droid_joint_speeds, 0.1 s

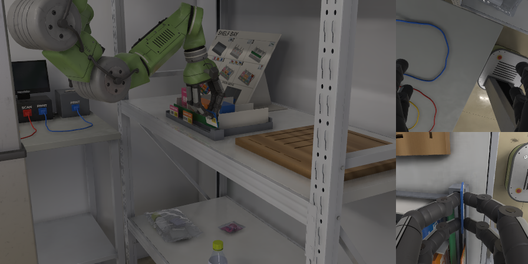R joints -23 -38 72 84 43 -133 -111, 422 -79 80, 24 -1 -97, -97 -1 -24, 0, tips 18 -6 147, 18 7 146, -18 7 146, -18 -7 146. L joints 64 -36 93 52 54 -140 98, 237 525 82, 0 0 -100, 31 -95 0, 126, tips 18 74 147, 18 -74 147, -18 -74 147, -18 74 147. Torso joints 820. Base. Camera -166 -1137 359, 45 85 -27, 89 -46 -1

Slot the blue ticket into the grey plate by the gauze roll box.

[-0.50, 0.17, -0.16, -0.07, -0.37, 0.28, 0.28, 1.00, 0.000, 0.000, 0.000, 0.000, 0.000, 0.000, 0.000, 0.000, 0.000, 0.000, 0.000, 0.000, 0.01, -0.01, 0.01, 0.01, 0.00, 0.00, 0.00, 0.00, 0.000, 0.000, 0.000, 0.000, 0.000, 0.000, 0.000, 0.000, 0.000, 0.000, 0.000, 0.000, 0.000, 0.000, 0.000, 0.00]
